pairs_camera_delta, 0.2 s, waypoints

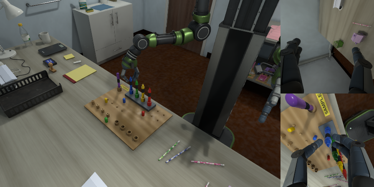R -60 -86 1077, 1 76 65, 90 -29 33, 23, tips 0 -20 146, 12 20 146, -12 20 147. L 369 51 505, -51 84 -19, 31 39 87, 126, tips 0 75 145, 12 -74 147, -12 -74 147. Base. Camera 775, -1 -76 -65

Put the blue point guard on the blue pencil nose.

R: position x=+0 y=-5 z=-4 grip=-1 thumb thumb_x=+0 thumb_y=+0 thumb_z=+0 index index_x=+0 index_y=-1 index_z=+0 middle middle_x=+0 middle_y=+0 middle_z=+0 | L: position x=+0 y=+0 z=+0 | base forward=+0 left=+0 turn_left=+0.0
